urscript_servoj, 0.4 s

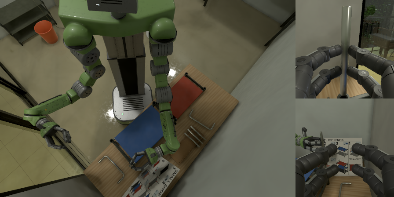R joints 53 -1 39 77 135 -121 67, 511 -357 396, 70 71 0, 71 -70 0, 20, tips 18 -18 147, 18 18 147, -18 18 147, -18 -18 147. L joints 3 12 47 26 117 -89 21, 659 -18 293, 31 -95 0, -95 -31 0, 6, tips 18 11 146, 18 -11 146, -18 -11 146, -18 10 146. Torso joints 713. Base. Camera 639 39 1303, -34 7 -94, 12 99 3
servoj([0.9290, -0.0100, 0.6727, 1.3524, 2.3546, -2.1085, 1.1655]) # right
rq_move(214) # right
set_thumb([0.018, -0.018, 0.147]) # right
set_index([0.018, 0.018, 0.147]) # right
set_middle([-0.018, 0.018, 0.147]) # right
set_ring([-0.018, -0.018, 0.147]) # right
servoj([0.0477, 0.2100, 0.8225, 0.4460, 2.0495, -1.5480, 0.3603]) # left
rq_move(243) # left
set_thumb([0.018, 0.011, 0.146]) # left
set_index([0.018, -0.011, 0.146]) # left
set_middle([-0.018, -0.011, 0.146]) # left
set_ring([-0.018, 0.010, 0.146]) # left
set_torso([0.713])
set_base([0.000, 0.000, 0.0000])

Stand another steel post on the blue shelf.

set_thumb([0.018, -0.018, 0.146]) # right
set_index([0.018, 0.019, 0.146]) # right
set_middle([-0.018, 0.019, 0.146]) # right
servoj([0.0463, 0.2467, 0.7584, 0.4219, 2.0722, -1.5497, 0.3082]) # left
rq_move(255) # left
set_thumb([0.018, -0.007, 0.138]) # left
set_index([0.018, 0.015, 0.133]) # left
set_middle([-0.018, 0.011, 0.135]) # left
set_ring([-0.018, -0.014, 0.132]) # left
